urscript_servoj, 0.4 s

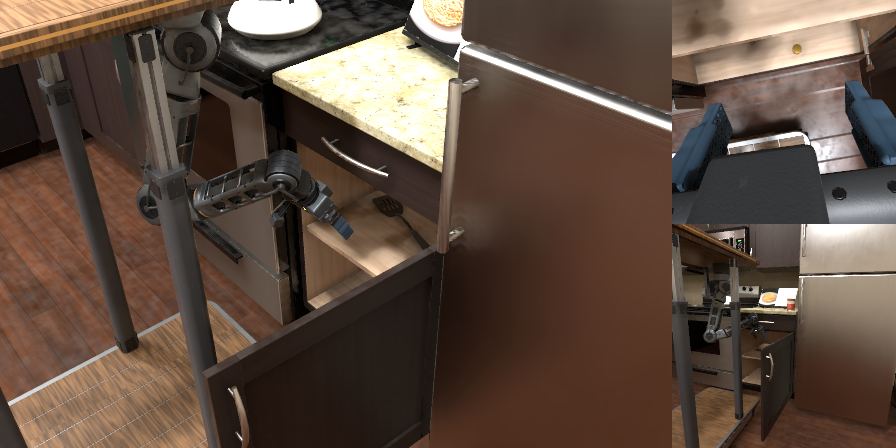R joints 34 -22 35 140 41 -100 -50, 465 -248 545, 53 -5 -85, -2 -100 4, 94. Torso joints 219. Camera -370 -1292 1518, 51 63 -59, 76 -64 -3
servoj([0.5982, -0.3848, 0.6174, 2.4387, 0.7149, -1.7397, -0.8716])
rq_move(0)
set_torso([0.219])

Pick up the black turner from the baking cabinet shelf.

servoj([0.5959, -0.3783, 0.6268, 2.4483, 0.7196, -1.7552, -0.8670])
set_torso([0.175])
